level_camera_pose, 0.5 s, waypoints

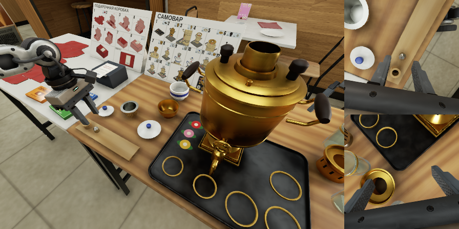R 433 297 260, -44 87 -24, -50 -1 87, 110. L -269 355 336, 17 98 -5, -28 0 -96, 40. Base. Head 0 46. Camera 440, 0 72 69, 100 0 0
R608574315456587476450499587110 L433589334517598495472500404040 B500500500 E500500

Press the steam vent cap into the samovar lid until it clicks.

L432593333516599495472500404040
